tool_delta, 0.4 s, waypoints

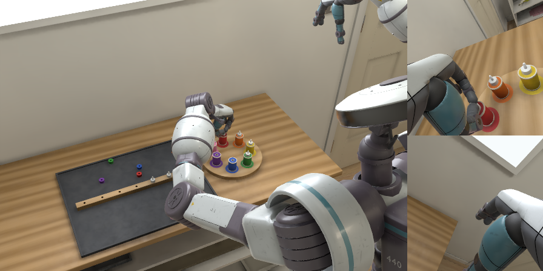R 439 740 1452, 0 100 0, -36 0 93, 119, tips 21 -14 152, 30 130 154, 6 130 155. L 88 1195 1441, 5 100 7, -59 9 -80, 0, tips 25 -48 133, 28 -68 135, 9 -56 79. Camera 1272, 0 64 77, 100 -1 0

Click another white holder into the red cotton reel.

R500501501500500500500t500500500 L500500504t500497498i500503499m500500500
